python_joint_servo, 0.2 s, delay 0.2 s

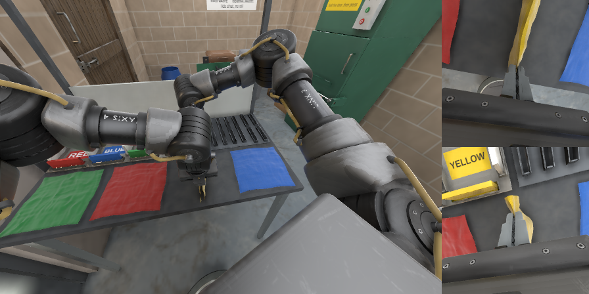R joints 112 22 -119 100 -69 -3 8, 604 -215 121, 32 -12 -94, -36 -93 0, 2. L joints 111 -20 -102 99 -71 -4 9, 425 -143 121, 33 -13 -94, -36 -93 0, 2. Torso joints 718. Base. Head -32 43. Camera 122 -44 563, 62 -38 -68, -52 -85 0
right.servo_j([1.960, 0.377, -2.078, 1.748, -1.204, -0.057, 0.135])
right.gripper.move(0.002)
left.servo_j([1.942, -0.345, -1.782, 1.731, -1.234, -0.064, 0.152])
left.gripper.move(0.002)
torso.move(0.718)
base.move(0.000, 0.000, 0.000)
head.move(-0.551, 0.749)

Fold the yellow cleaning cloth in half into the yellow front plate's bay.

right.servo_j([2.031, 0.380, -2.048, 1.743, -1.250, 0.017, 0.121])
right.gripper.move(0.000)
left.servo_j([2.032, -0.325, -1.731, 1.735, -1.243, 0.027, 0.149])
left.gripper.move(0.000)
head.move(-0.549, 0.749)
